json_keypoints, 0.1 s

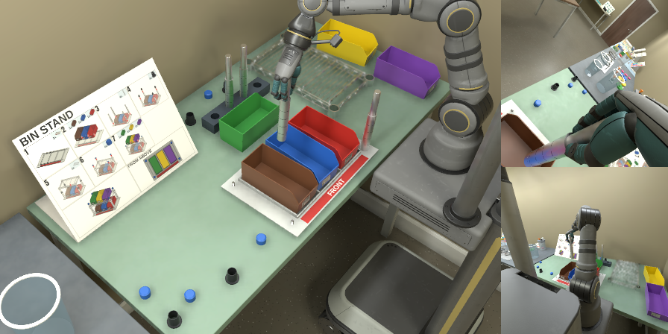R 382 310 312, 1 0 -100, -9 100 0, 12, tips 13 23 104, 17 47 106, 3 47 105. Base. Camera -198 1104 1146, 44 -51 -74, -75 -66 1
{"arm": {"points": [381.0, 310.7, 432.0, 383.5, 294.3, 312.1, 380.5, 326.2, 311.9], "thumb": [12.8, 22.5, 104.2], "index": [17.2, 47.2, 105.5], "middle": [3.1, 47.3, 104.7]}, "base": [0.0, 0.0, 0.000]}

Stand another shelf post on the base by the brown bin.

{"arm": {"points": [321.5, 359.9, 418.3, 326.0, 350.4, 298.4, 317.6, 368.5, 298.3], "thumb": [13.7, 32.6, 101.8], "index": [17.2, 39.8, 103.0], "middle": [3.4, 44.4, 103.2]}}
